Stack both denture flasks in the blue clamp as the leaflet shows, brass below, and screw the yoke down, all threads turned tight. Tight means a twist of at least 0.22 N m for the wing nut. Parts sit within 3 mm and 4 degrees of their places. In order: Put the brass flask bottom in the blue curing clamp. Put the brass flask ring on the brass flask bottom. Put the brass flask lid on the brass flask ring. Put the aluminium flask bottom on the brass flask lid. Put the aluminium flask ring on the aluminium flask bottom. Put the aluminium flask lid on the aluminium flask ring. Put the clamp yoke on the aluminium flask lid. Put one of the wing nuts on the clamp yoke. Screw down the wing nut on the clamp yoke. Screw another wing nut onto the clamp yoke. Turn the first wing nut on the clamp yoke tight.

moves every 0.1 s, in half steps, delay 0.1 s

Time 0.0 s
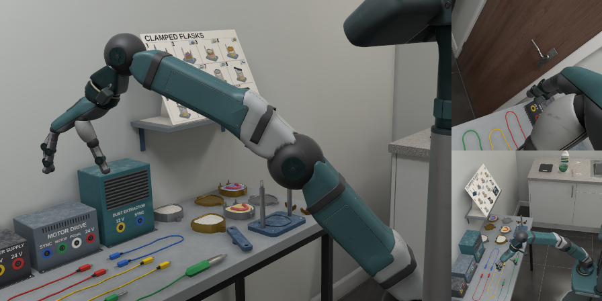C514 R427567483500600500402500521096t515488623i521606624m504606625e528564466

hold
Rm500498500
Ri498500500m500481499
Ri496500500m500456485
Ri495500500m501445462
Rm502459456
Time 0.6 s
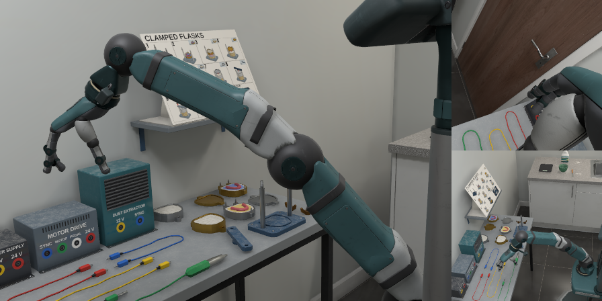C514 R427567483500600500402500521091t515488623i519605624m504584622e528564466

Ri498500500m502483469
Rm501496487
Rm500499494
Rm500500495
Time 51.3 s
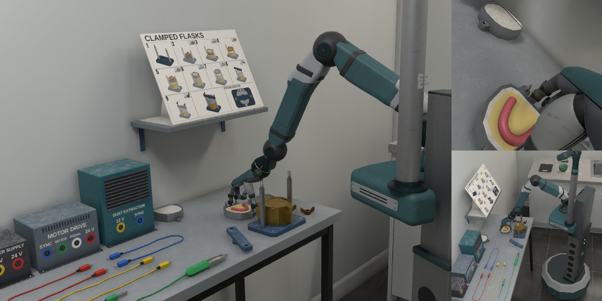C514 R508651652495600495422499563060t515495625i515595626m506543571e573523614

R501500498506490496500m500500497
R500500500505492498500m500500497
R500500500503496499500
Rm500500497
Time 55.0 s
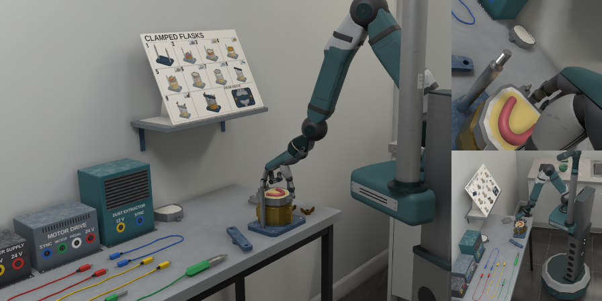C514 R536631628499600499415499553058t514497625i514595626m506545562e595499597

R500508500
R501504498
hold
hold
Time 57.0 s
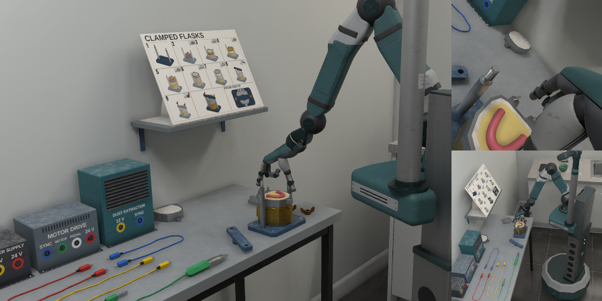C514 R533625629497600499416498554072t515488623i515606624m506544573e598497595

R405488529493508510500
R395498532493510512500
R394502531493510512500
R394512531495510513500
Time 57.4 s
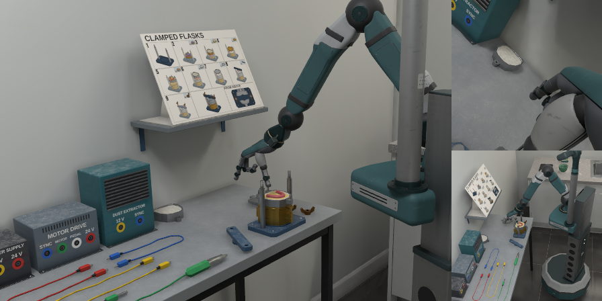C514 R513622635490599495419495559072t515488623i515606624m506544574e592500597

R395524532495510513500
R397532533492510514500
R400534532492510514500
R400536532492510514500
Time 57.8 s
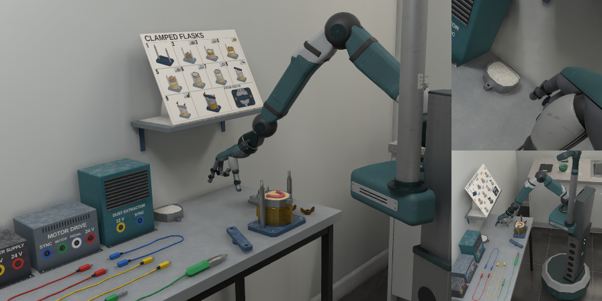C514 R494626640483598491423493564072t515488623i515606624m506544574e579511603

R398536531493510512500
R398536531493510512500
R400536532492510514500
R400538532492510514500
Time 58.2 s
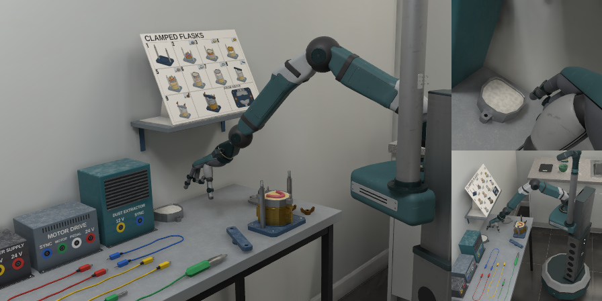C514 R473633647475596487429491570072t515488623i515606624m506544574e567526608

R400538532492510514500
R414538529493508512500
R434538522495506511500
R462526512497504507500
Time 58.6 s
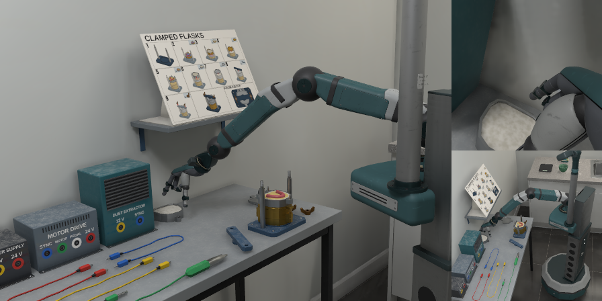C514 R451642653466592483435490575072t515488623i515606624m506544574e558547611

R487512505
hold
hold
hold
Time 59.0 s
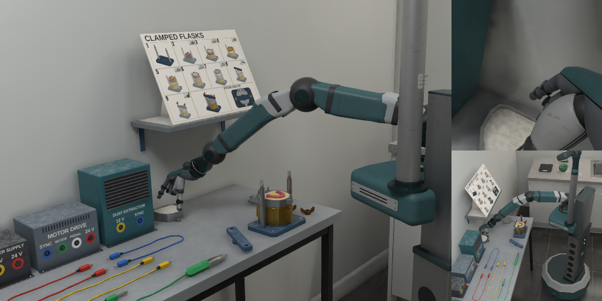C514 R448644654463591483436489576072t515488623i515606624m506544574e556554611

hold
R500500500
R499502502
hold
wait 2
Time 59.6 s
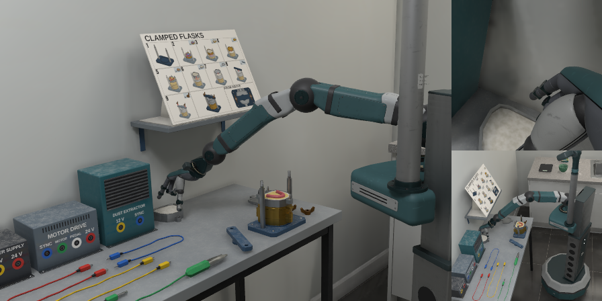C514 R448645655463591483437489576072t515488623i515606624m506544574e556555612

R499508502496500490500
R497520501490500478500
R497530501491500481500
R500532500
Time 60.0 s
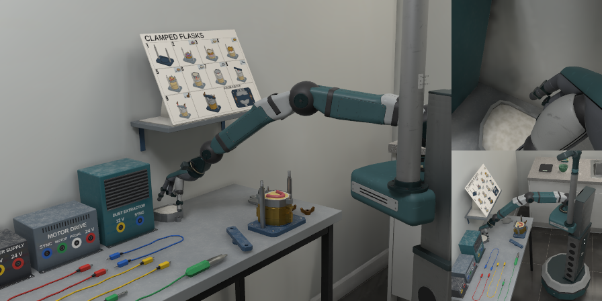C514 R448646655467593481436493577072t515488623i515606624m506544574e555558612

R502520501
R502508501
hold
R500500500
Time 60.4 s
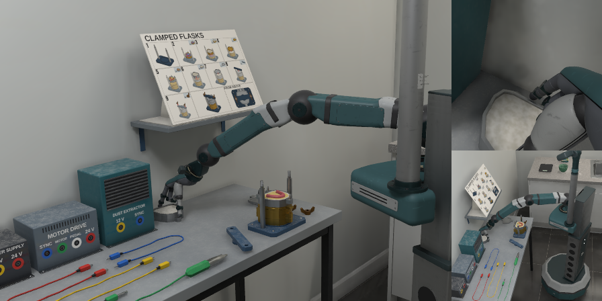C514 R448651655473594478436499577072t515488623i515606624m506544574e555563612

Rt500505501i500495502
Rt500511501i500489502
Rt500508501i500491501
Rt500506500i500495500
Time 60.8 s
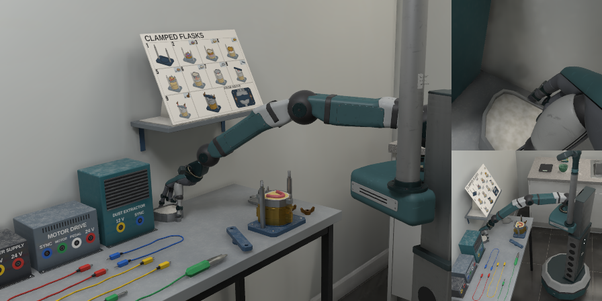C514 R448651655473594478436499577060t515496624i515598626m506544574e554563612

Rt500502501i500499501
Rt500506501i500494501m500500499
Rt500511502i500489502m500500497
Rt500512501i500488501
R500498500501498498500t500512501m500500497
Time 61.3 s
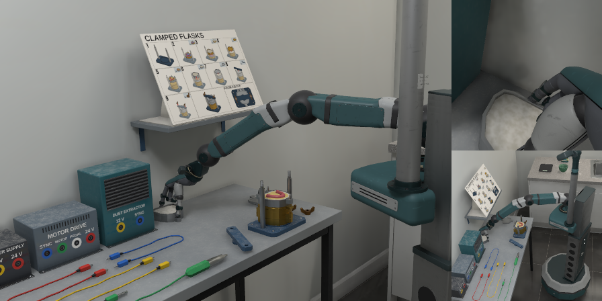C514 R448651655473594478436499577057t515497625i515596626m506544572e554563612

R498498499504492495500m500500497
R498498499510484491500m500500497
R496498498514476487500i501489502m500500497
R497498497518472484500
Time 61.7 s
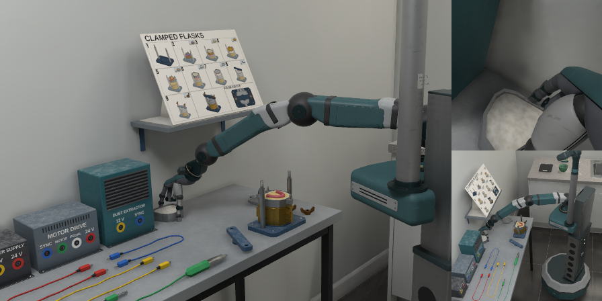C514 R448651655479596481430499572057t515498625i515596625m506544569e554565612

R497498497516474487500m500500497
R499498497513480490500
R500498500507488494500m500500497
hold
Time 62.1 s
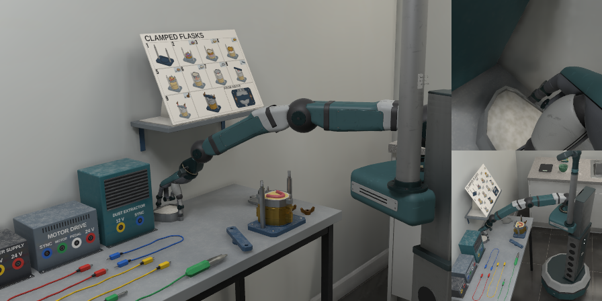C514 R448651655490599488419499559057t516498625i515596626m506544565e554569612

hold
Rm500501498
Rt500515501i501484501m500501499
Rt500529500i501471500m500501501
Rt501543496i502457496m500500501
hold
Rt502543496i503458496m500500499
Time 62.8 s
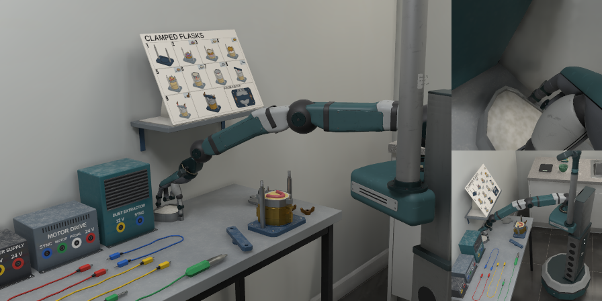C514 R448651655491599489419499558056t515498625i515595626m506545564e554570612

hold
Rt502542496i504459497
R503496499
R510476498i503458496
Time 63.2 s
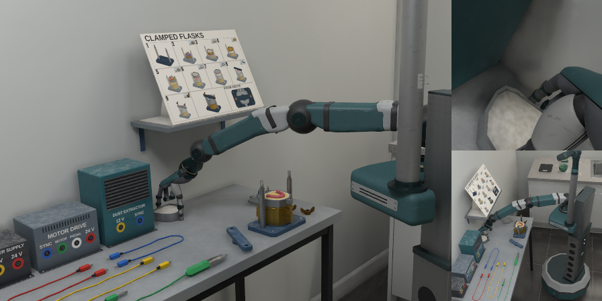C514 R448651655491599489419499558056t515499625i515595626m506545563e554570612

R522456494
R552446489500502500500
R582450480500504500500
R600450475500504500500
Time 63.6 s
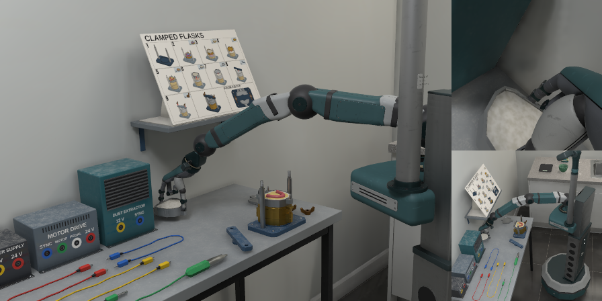C514 R451646654491599489419499559056t515499625i516595626m506545563e555555611

R606448471498504499500
R605448473498504499500
R602448474498504499500
R602450474498504499500t503543496
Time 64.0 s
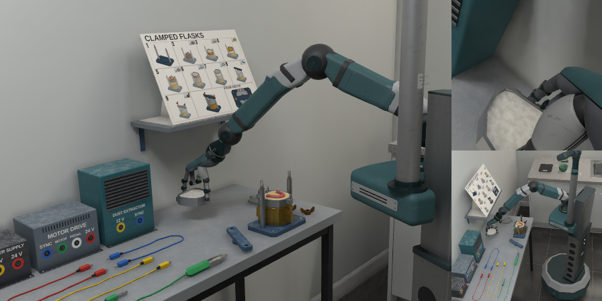C514 R473635648489599489421498561056t515499625i516595626m506545563e566529608

R602450474498504499500
R603450472498506499500
R602448474498506499500
R602448474499506497500
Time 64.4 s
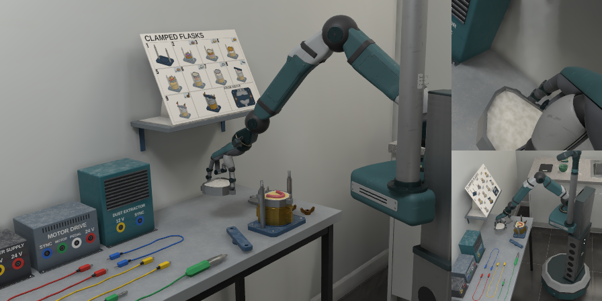C514 R494625642488599489423498564056t515499625i516595626m506545563e579511603

R602448474499506497500
R601450471498506499500
R600450468498506499500
R597458465t504543495i502457495
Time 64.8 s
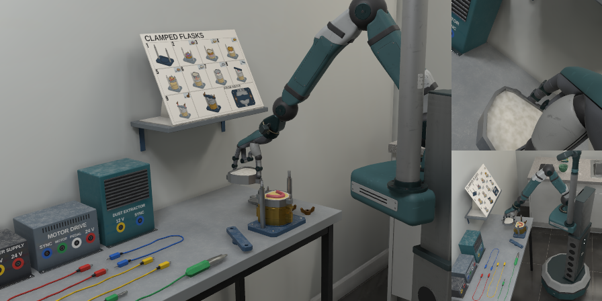C514 R515614636487599489426498567056t515499625i516595626m506545563e596498596

R591472460499502497500
R566506467498502499500
R539540480
R516562494t502542496i502460497
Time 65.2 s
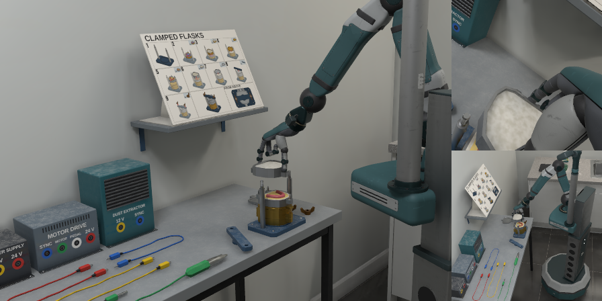C514 R533609628487598489428498569056t516499625i515594626m506545563e611491588

R504562500t502540497i502461497
R503540499t502539497i503462498
Ri503463498
R500498500t501538497
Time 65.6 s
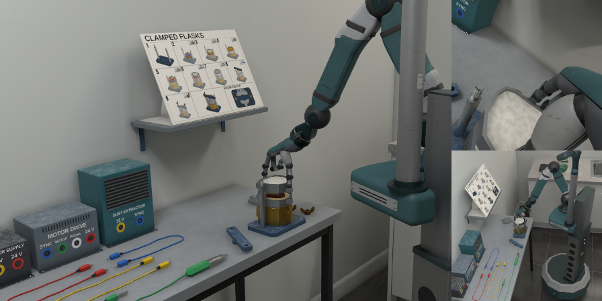C514 R535621627488599488428499570056t517499625i514594626m506545563e603494593

hold
hold
hold
hold
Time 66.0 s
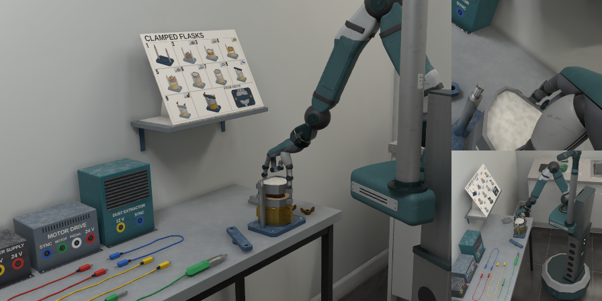C514 R535621627488599488428499569056t517499625i514595626m506545563e603494593

R502500501503498499500
R501502503
R500506500
R500510500500500500500
R501512498t500538497i503463498
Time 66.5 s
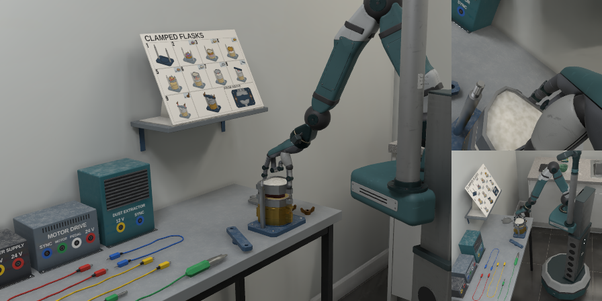C514 R535622627488599489427499569056t517499625i514595626m506545563e602495593

R500510500
R500508500
R500510500
R502512501
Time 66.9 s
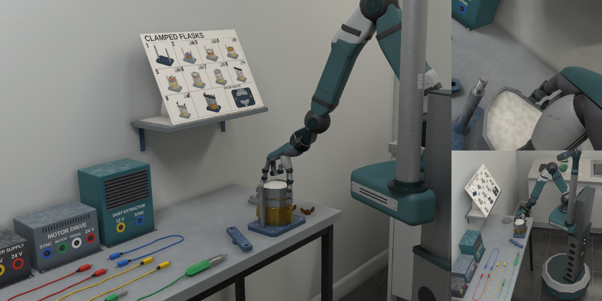C514 R535624627488599489427499569056t516499625i515595626m506545563e600496594

R500510500
R500504500
hold
hold
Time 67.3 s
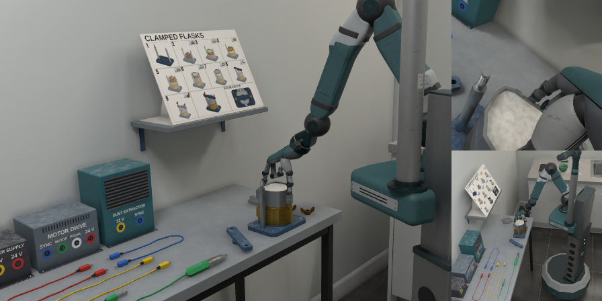C514 R535626627488599489427499569056t515499625i515595626m506545563e599497595

R502504501t500519501i501481501
Rt500502500i500498500
Rt500498500i500502500
Rt500496500i500500501
Rt500494500i500505500m500499502
Rt500492499i500505499m500499506
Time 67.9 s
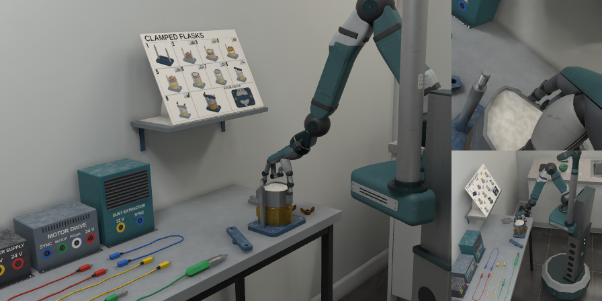C514 R535627627488599489427499569060t516496624i516598625m506545563e598497595

Rt500492497i500508497m500498507
R500500500t500494498i500505499m500499507
Rt500497499m500500505
R500494500t500501500m500501504
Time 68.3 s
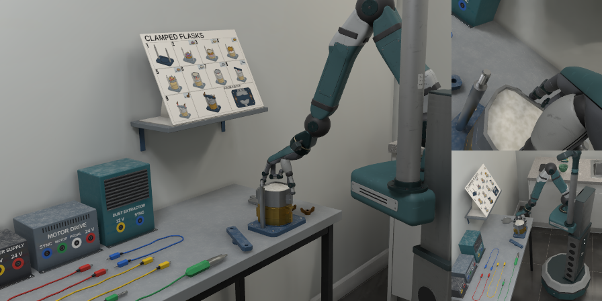C514 R535627627488599489427499569072t516487622i515606624m506543570e598497596

R497472503t500502501
R492452514503496499500
R478450536510490496500
R466462560516486492500
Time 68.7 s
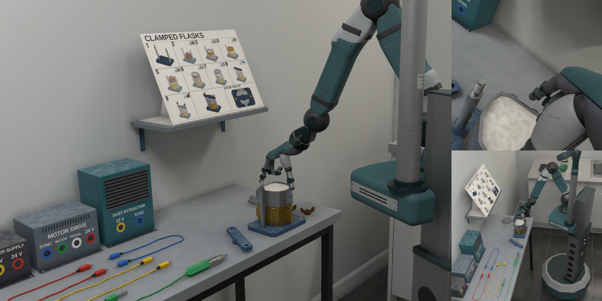C514 R535623628488599489427499569072t516487623i516604624m506543574e602495593

R460474581520482489500
R467486593523482488500
R484510595523484488500
R497534594520486489500
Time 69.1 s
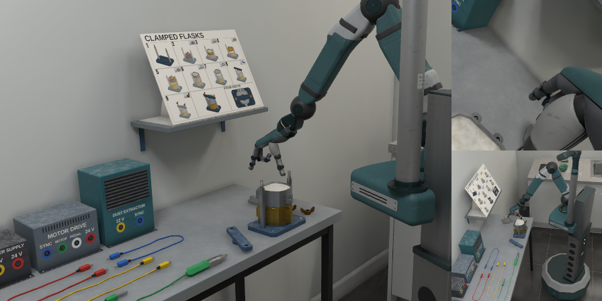C514 R528616641495600500420496560071t515487623i516604624m506544574e601496597

R502554592518488488500
R503560590518488488500
R504564588520486489500
R504566584518486488500
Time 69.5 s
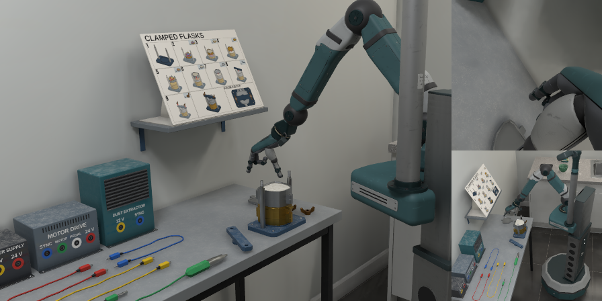C514 R528625663505599514414497550071t515488623i516604624m506544574e593504608

R505576576515488489500
R503580564515490491500
R503574545511492494500
R502558527
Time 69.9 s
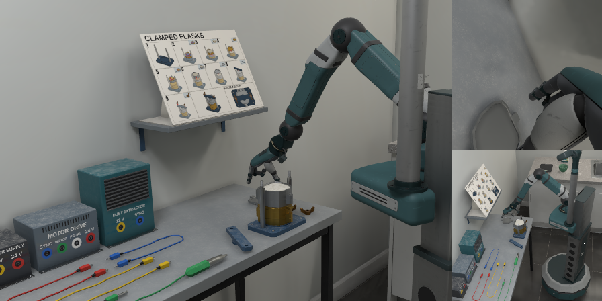C514 R528638677510596525410499543071t515488623i516604624m506544574e586516621

R502532512503498499500
R502512505
hold
hold
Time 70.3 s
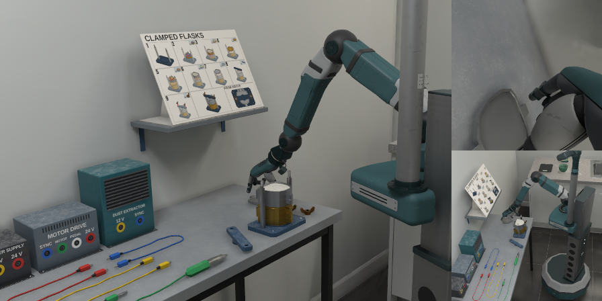C514 R529648682512595529408499540071t515488623i516604624m506544574e583523625

R501514498
R503528499
R502532501
R499526502
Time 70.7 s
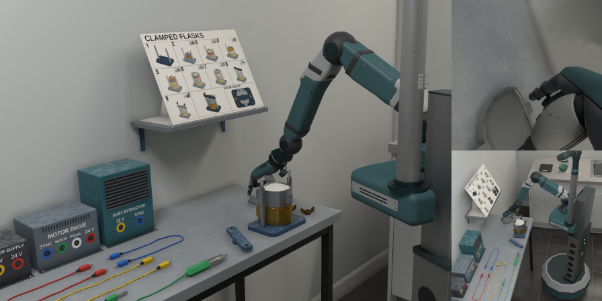C514 R529651682512595529408500540071t515488623i516604624m506544574e582525626

R500516500
hold
hold
hold
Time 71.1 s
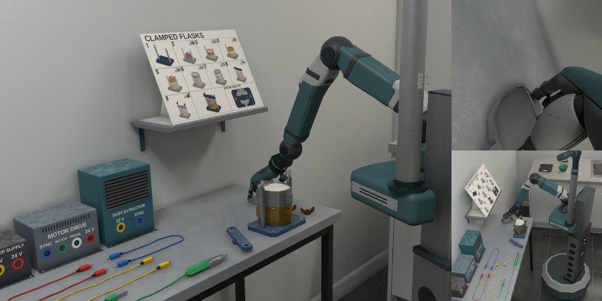C514 R529655682512595529408499540071t515488623i516604624m506544574e581527627

Rt500512501i500488501
hold
Rt500507501i500495501
Ri500498501
Rt499507502i500492502m500500498
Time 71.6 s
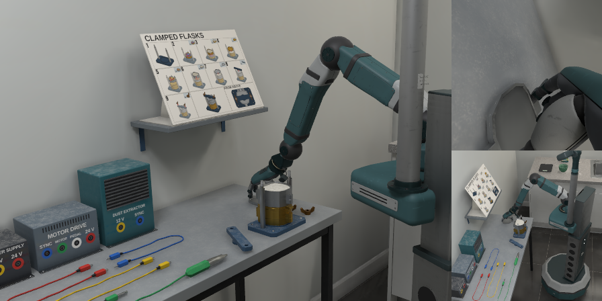C514 R529655682512595529408499540062t516494624i515599625m506544574e581527627

Rt499512503i500487503m500500497
R499500502495506502500m500500497
R501500503489516506500t500513502i500487502m500500497
R502500505480528511500t501513502m500500497
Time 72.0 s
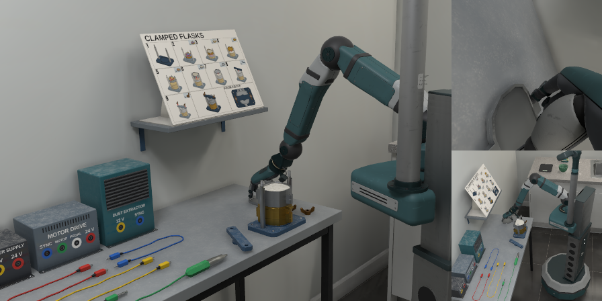C514 R529654682512595529409499540062t515494625i515598626m506544572e581527627

R504500506475536513500m500500497
R502500505476538516500
R502500505481532514500t502513502m500500497
R503500503487522510500
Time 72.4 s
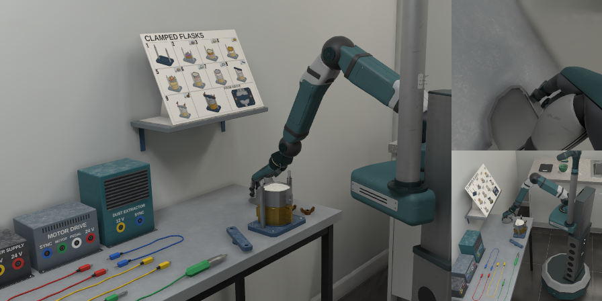C514 R529654683507599511421499561061t514494625i515597626m506544568e582527628

Rm500500497
R502500501499504502500
Rm500501498
R500500500500500500500
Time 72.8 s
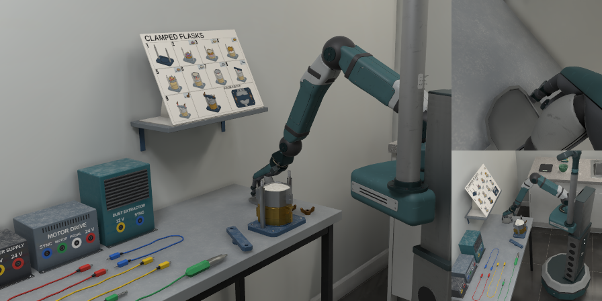C514 R529654683503600505427499569061t515494625i515597626m506544565e582527629

Rt501524502i501477502
Rt502539499i502463499
Rt502545498i503456497
hold
Rt502544497m500500499
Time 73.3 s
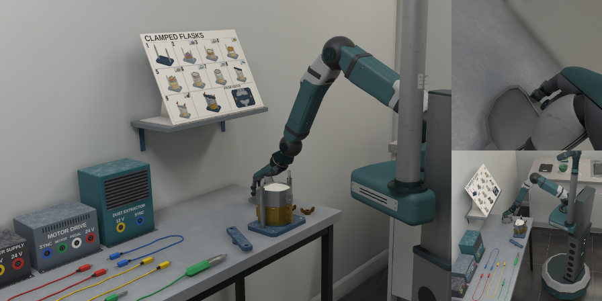C514 R529654683503600505427499569060t515496625i515596626m506545564e582527629

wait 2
R500468496
R499436487500498500500
R498414462500494500500
R498412438500492500500
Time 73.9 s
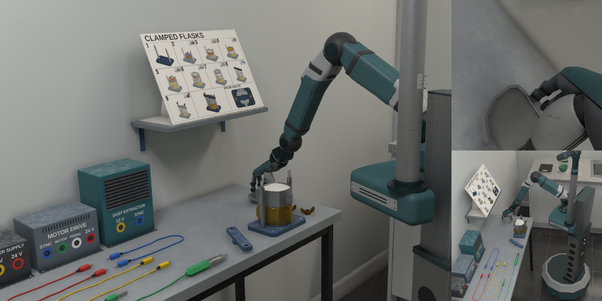C514 R529649682503600505427499568059t516496625i516596626m506545563e584523626

R497412425500488500500
R497414420500488500500
R496416416498486499500
R495420413498486499500
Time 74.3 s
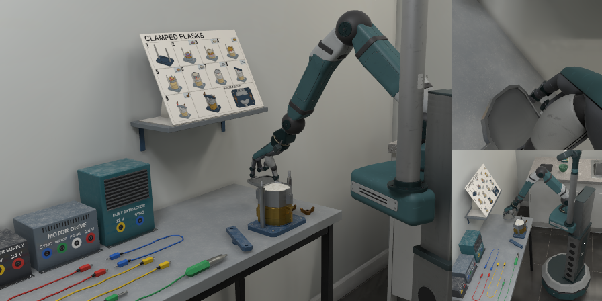C514 R529631668503600506422498563059t516496625i516596626m506545563e591508614

R495432404500484500500
R498444397500482500500
R508456393498480499500
R519464393498482499500
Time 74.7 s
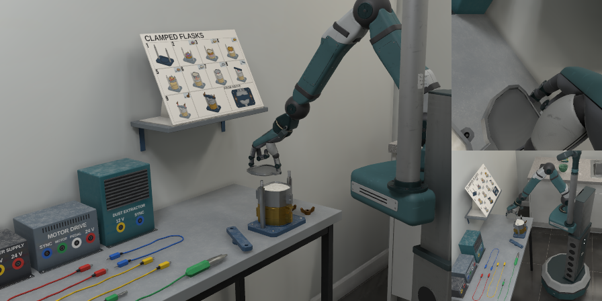C514 R528617649502600506416498554059t516496625i516596626m506545563e599498600

R529486406498486499500
R532510424498488499500
R523536451
R512548472500496500500
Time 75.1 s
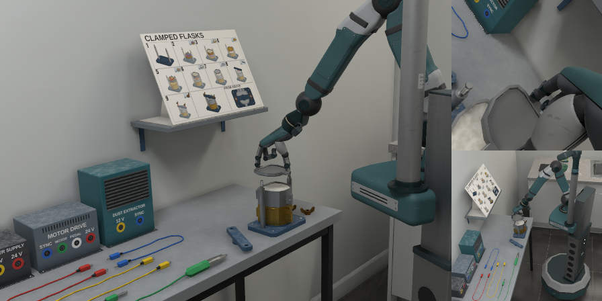C514 R533614631502600506410499544059t516496625i516596626m506545563e607492590

R505536489
R502514494
R501500498
hold
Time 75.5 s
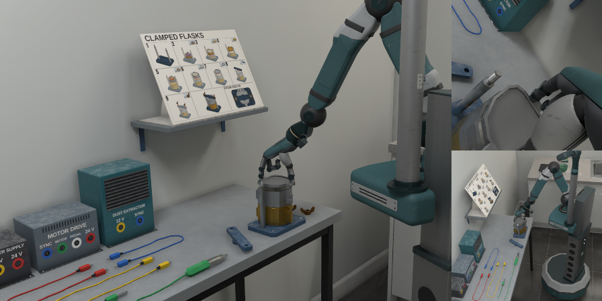C514 R535621627502600506410499543059t516496625i516596626m506545563e603494592

hold
hold
R500500500
R500500500500502500500
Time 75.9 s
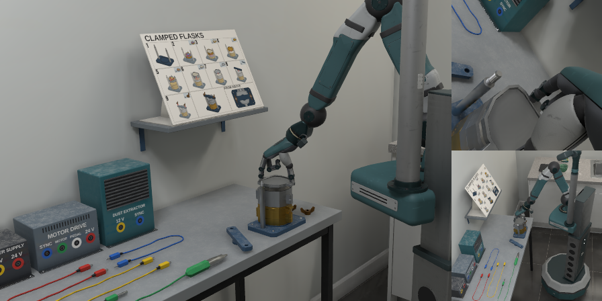C514 R535621627502600506410499543059t516496625i516596626m506545563e603494592

R497504501
R500508500
R500510500500500500500
R500510500
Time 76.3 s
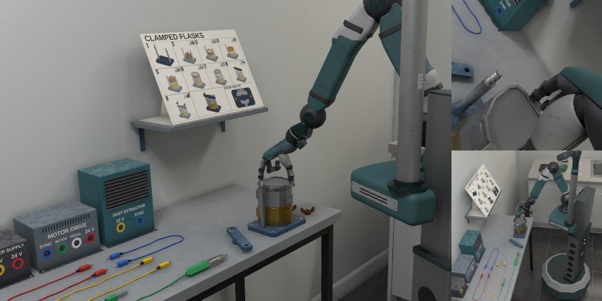C514 R535622627502600506410499543059t516496625i516596626m506545563e602494592

R500510500
R500510500
hold
hold
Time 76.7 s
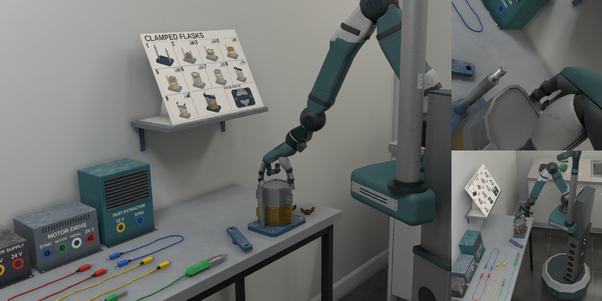C514 R535624627501600506410499543059t515496625i516596626m506545563e600495593

hold
R500502500t501528501i500471500
Rt500507501i500493501
Rt500499500i500502500
R502502501t500497500i501501501
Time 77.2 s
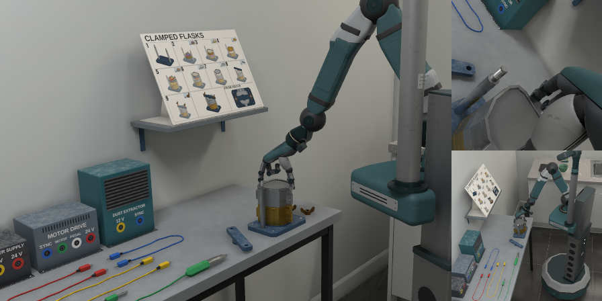C514 R535624627501600506410499543061t515495624i515597626m506545563e600496593

Rt500495499i500503500m500500501
Rt500495498i500506498m500499505
Rt500496499i500506498m500498507
R500500500i500505498m500499507
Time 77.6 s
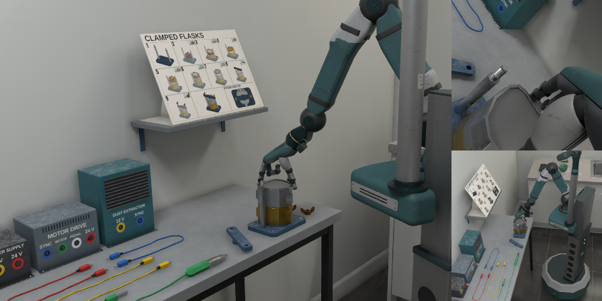C514 R535624627502600506410499543069t515489623i516603624m506544566e600496593

Ri500501499m500500506
R500494500m500501504
R500480500
R500470500m500500502
